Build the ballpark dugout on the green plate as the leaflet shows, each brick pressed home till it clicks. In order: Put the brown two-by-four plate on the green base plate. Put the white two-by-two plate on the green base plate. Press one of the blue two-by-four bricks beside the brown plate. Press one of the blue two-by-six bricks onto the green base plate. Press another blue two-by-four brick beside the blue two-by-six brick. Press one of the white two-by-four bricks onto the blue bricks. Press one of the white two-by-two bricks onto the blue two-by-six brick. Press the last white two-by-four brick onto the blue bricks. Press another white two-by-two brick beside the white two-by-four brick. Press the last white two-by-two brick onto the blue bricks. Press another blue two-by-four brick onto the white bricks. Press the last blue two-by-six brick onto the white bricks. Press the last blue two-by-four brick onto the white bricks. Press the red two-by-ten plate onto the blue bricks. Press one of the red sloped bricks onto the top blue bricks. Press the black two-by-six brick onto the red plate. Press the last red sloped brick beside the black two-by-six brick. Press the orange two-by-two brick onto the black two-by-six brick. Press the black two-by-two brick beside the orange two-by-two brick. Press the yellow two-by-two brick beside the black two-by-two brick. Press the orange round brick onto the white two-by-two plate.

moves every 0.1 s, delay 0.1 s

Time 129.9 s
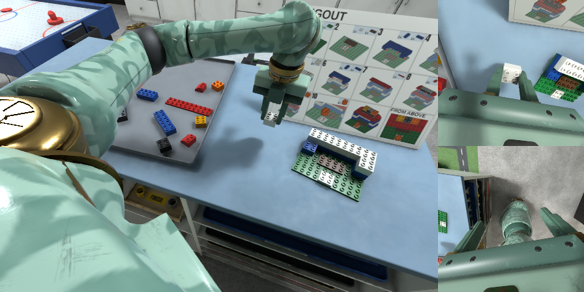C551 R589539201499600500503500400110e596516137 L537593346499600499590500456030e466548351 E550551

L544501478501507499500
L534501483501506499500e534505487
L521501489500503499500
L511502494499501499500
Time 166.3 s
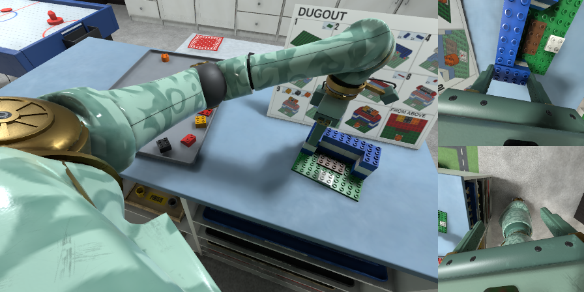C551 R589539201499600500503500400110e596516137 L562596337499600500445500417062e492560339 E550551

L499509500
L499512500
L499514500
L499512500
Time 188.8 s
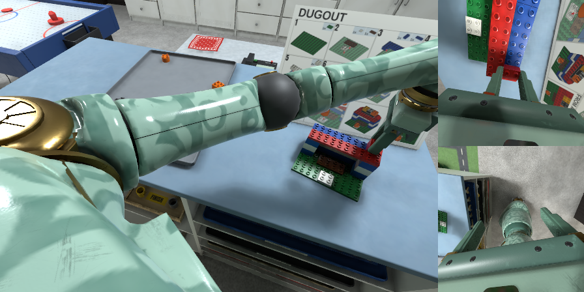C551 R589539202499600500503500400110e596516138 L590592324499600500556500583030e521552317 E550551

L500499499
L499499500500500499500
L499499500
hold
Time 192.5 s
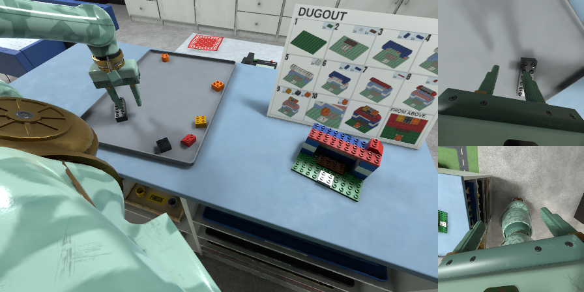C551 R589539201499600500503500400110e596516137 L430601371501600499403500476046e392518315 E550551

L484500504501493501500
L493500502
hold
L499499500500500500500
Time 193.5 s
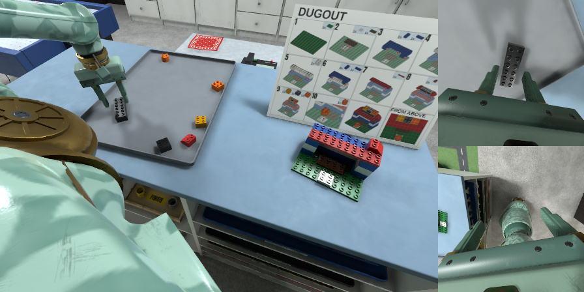C551 R589539201499600500503500400110e596516137 L421601374500600500407500464046e391518313 E550551

hold
hold
L500502500
L500505500
L500508500
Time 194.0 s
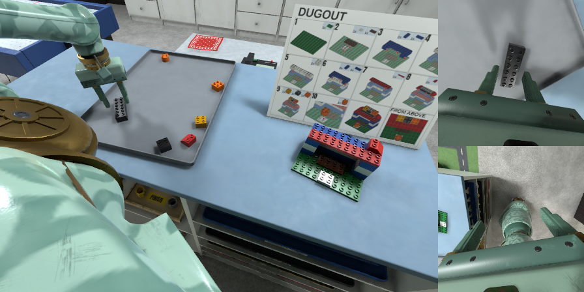C551 R589539201499600500503500400110e596516137 L422601374500600500407500464046e391518314 E550551

L500510499
L500509499
L500506500500500500460
L500503500500500500460
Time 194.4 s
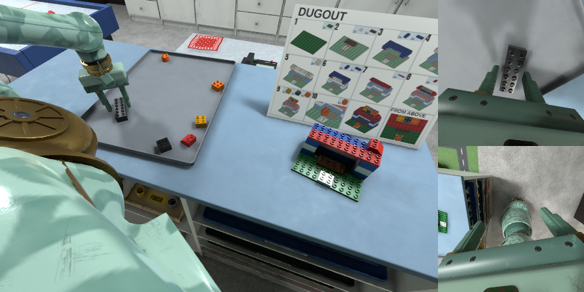C551 R589539201499600500503500400110e596516137 L422605374500600500407500464046e392519315 E550551

L499501499500500500462
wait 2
L500500500
L501500500
L504498499
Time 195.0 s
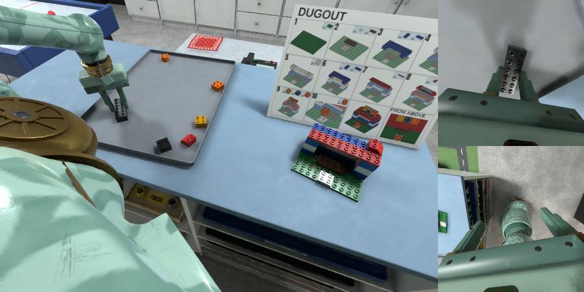C551 R589539201499600500503500400110e596516137 L421606374500600500407500464030e392520315 E550551

L510494497500499500500
L520488494500497500500
L531484491500496500500
L544483488500495500500
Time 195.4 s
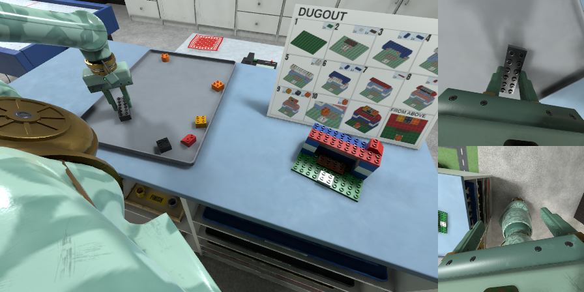C551 R589539201499600500503500400110e596516137 L427603372500600500407500462030e392519315 E550551

L554485486499494499500e509504515
L559488484499494499500e513510521
L562490483500493500500e517515526
L563490483500493500500
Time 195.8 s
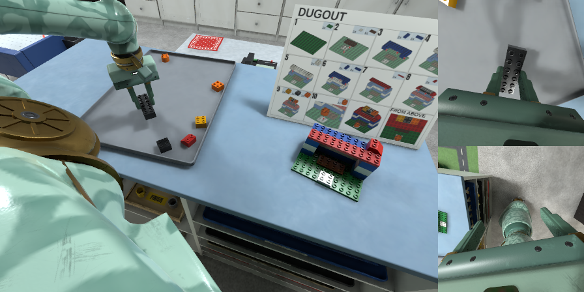C551 R589539201499600500503500400110e596516137 L449597366500600500411500455030e396520321 E550551

L562488483500493499500
L561486483499493499500
L562485483499492499500
L562485483500492499500e552546532
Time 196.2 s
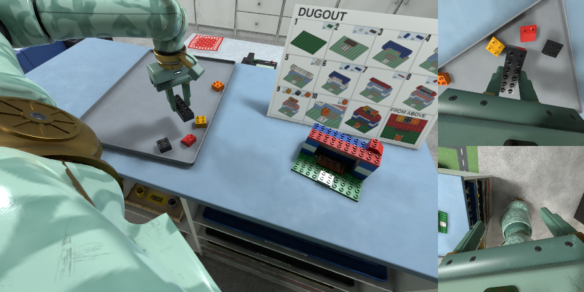C551 R589539201499600500503500400110e596516137 L477591359500600500416500446030e408532336 E550551

L562486484500493500500e562534529
L563486484500493500500e567522524
L563487483500492500500
L562490482500492499500
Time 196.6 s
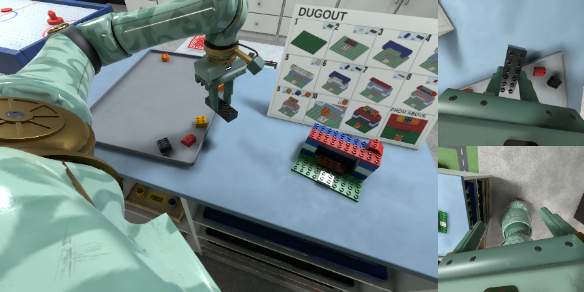C551 R589539201499600500503500400110e596516137 L504585351500600500423499437030e434548348 E550551

L562493483500493499500
L562496483500493499500
L561498483500493499500
L561501483500493499500e561502488
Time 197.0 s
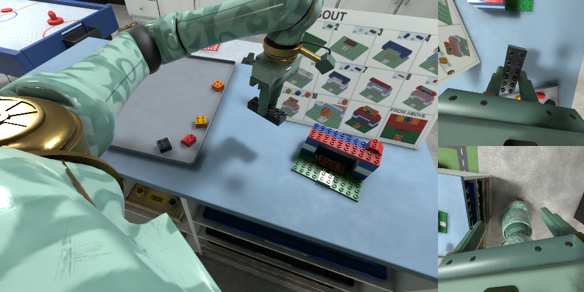C551 R589539202499600500503500400110e596516137 L532582344499600500430499428030e463548351 E550551

L562503484500492499500e560502483
L560503484501492499500e557501478
L556502485501493499500e552501474
L547501487500495498500
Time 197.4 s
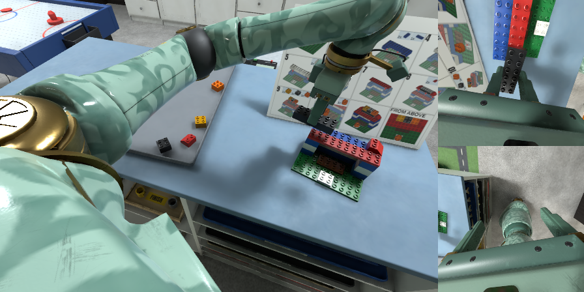C551 R589539201499600500503500400110e596516137 L559583336498600500438499421030e490547344 E550551

L536502490500496498500
L523502495500497499500
L513502498500498499500
L505502500
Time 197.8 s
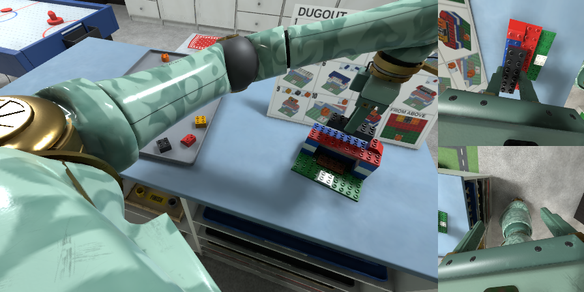C551 R589539201499600500503500400110e596516138 L576583332499600499443499418030e506546334 E550551

hold
hold
hold
L499503501500499500500
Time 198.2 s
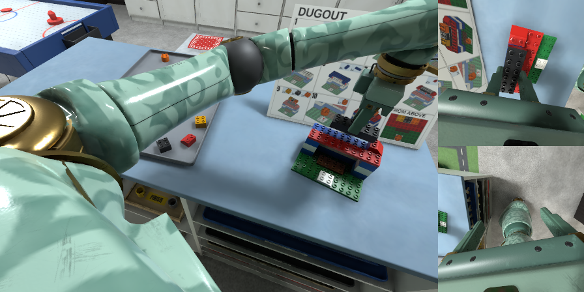C551 R589539201499600500503500400110e596516137 L577584332500600500444500417030e507546333 E550551

L499507502501499500500
L499510501
L499511500
L500509500
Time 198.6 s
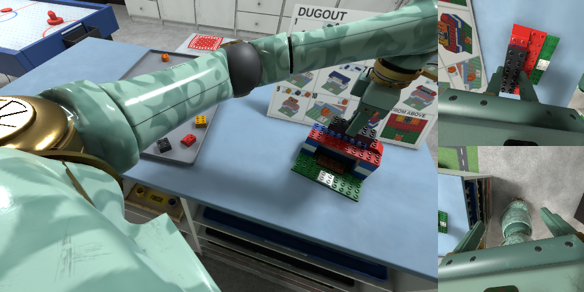C551 R589539201499600500503500400110e596516137 L577586332500600500445500417030e507548333 E550551

L501507499
L500504498
hold
L499501499
